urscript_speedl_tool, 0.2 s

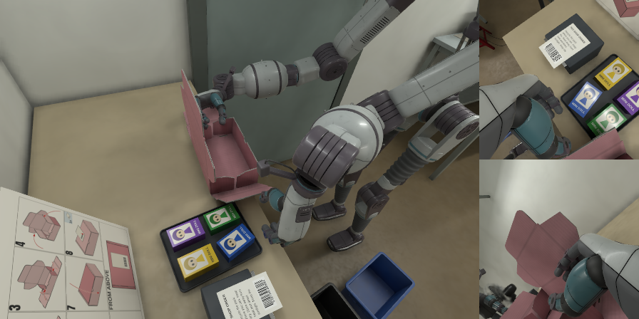R -47 581 680, 35 4 -94, -91 -20 -35, 35, tips 21 30 153, 30 85 155, 6 86 155. L 105 568 334, -29 77 56, -22 -62 75, 50, tips 21 -23 154, 30 -93 154, 6 -94 154. Base. Camera 1474, 5 75 66, 100 -7 0

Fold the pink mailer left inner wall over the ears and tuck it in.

speedl(in_tool([0.000, 0.000, 0.000, 0.00, 0.00, 0.00]), a=5) # right
rq_move(162) # right
set_thumb([0.000, 0.000, 0.000]) # right
set_index([0.000, 0.000, 0.000]) # right
set_middle([0.000, 0.000, 0.000]) # right
speedl(in_tool([-0.016, 0.004, 0.117, -0.04, 0.19, 0.14]), a=5) # left
rq_move(148) # left
set_thumb([0.000, 0.000, 0.000]) # left
set_index([0.000, 0.000, 0.000]) # left
set_middle([0.000, 0.000, 0.000]) # left
set_base([0.000, 0.000, 0.00])
